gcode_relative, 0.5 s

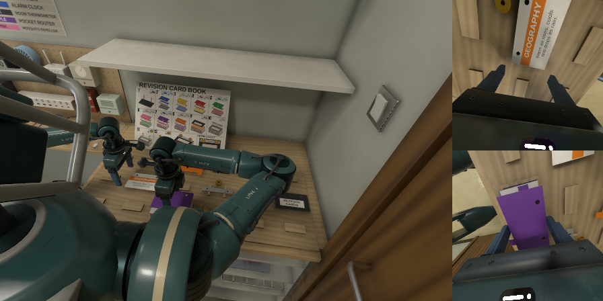R 343 -107 89, 0 -1 -100, 100 -3 0, 75. L 459 112 56, 0 0 -100, -100 3 0, 88. Base. Camera -96 -286 700, 76 3 -65, 9 -99 6

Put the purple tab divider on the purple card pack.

T1 G91 G1 X-1.2 Y4.8 Z-10.7 A0.0 B0.0 C0.0 S69.4
